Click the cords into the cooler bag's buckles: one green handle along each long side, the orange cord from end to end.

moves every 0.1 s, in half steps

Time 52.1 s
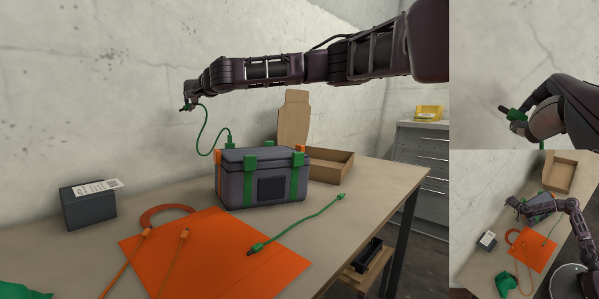C513 R475505428474575561446436554003t514528604i513549605m506537553r491536547l482535543e563481373

R601506530533468464500e595482483
R606510531532468462500e593474475
R608512531532468462500
R605510529534468461500
R603510530533468464500
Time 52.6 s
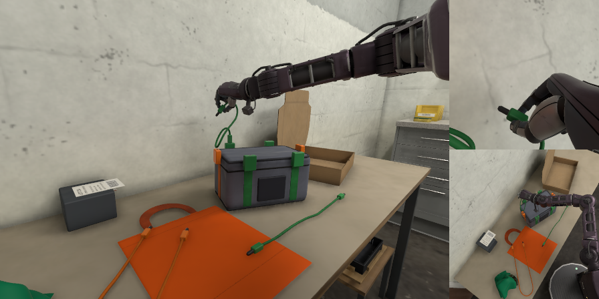C513 R501507437477562575417447518003t514528604i513549605m506537553r491536547l482535543e585476368

R604512532532468462500
R604516532532468462500
R604520532532468462500
R603526530532468462500
R601532530532468462500
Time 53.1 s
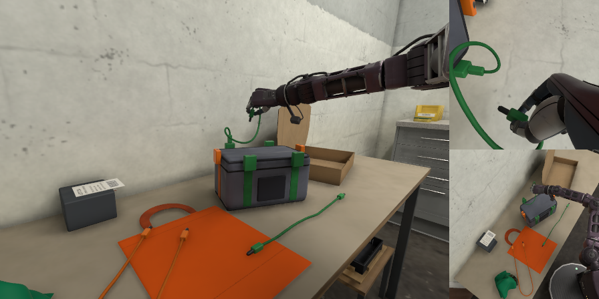C513 R526511446473547584405476483003t514528604i513549605m506537553r491536547l482535543e598483362

R596538527531470464500
R579542521526476470500
R559546515519482475500
R531540509511488485500
R513532503
